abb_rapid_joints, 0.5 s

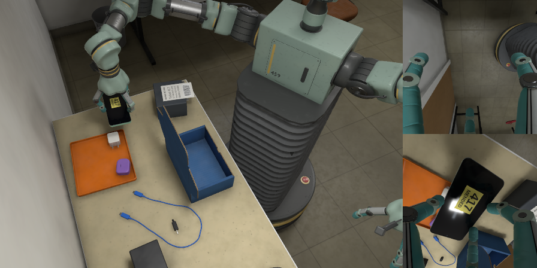R joints 117 57 -110 88 -113 115 25, 500 -398 138, -1 1 -100, -83 56 1, 71, tips 0 -55 146, 30 24 145, -28 24 145. L joints -21 117 17 106 -95 93 -95, 396 459 128, 0 0 -100, 0 -100 0, 142, tips 0 82 147, 71 -41 147, -71 -41 147. Torso joints 289. Base. Camera 928 240 978, -48 -34 -81, -59 80 1
T_ROB_R: MoveAbsJ [116.6,57.3,-109.9,88.4,-113.4,114.6,25.5], vmax, fine, tool0;
T_ROB_R: g_MoveTo 70.8;
T_ROB_R: Set_thumb [0.0,-55.4,146.3];
T_ROB_R: Set_index [29.7,24.0,145.5];
T_ROB_R: Set_middle [-27.6,24.0,144.9];
T_ROB_L: MoveAbsJ [-21.2,116.5,17.3,106.3,-95.4,93.0,-95.0], vmax, fine, tool0;
T_ROB_L: g_MoveTo 142.1;
T_ROB_L: Set_thumb [0.0,82.0,146.6];
T_ROB_L: Set_index [71.1,-41.0,146.5];
T_ROB_L: Set_middle [-71.1,-41.0,146.5];
Set_torso [289.4];
Set_base [0.0,0.0,0.0];

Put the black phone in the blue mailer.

T_ROB_R: MoveAbsJ [126.3,64.4,-106.7,110.8,-112.9,124.3,35.6], vmax, fine, tool0;
T_ROB_R: g_MoveTo 56.2;
T_ROB_R: Set_thumb [0.0,-35.8,144.6];
T_ROB_R: Set_index [25.0,14.0,143.4];
T_ROB_R: Set_middle [-20.1,12.1,142.1];
T_ROB_L: MoveAbsJ [-21.3,116.5,17.4,106.2,-95.4,93.0,-95.0], vmax, fine, tool0;
Set_base [0.1,0.1,0.0];
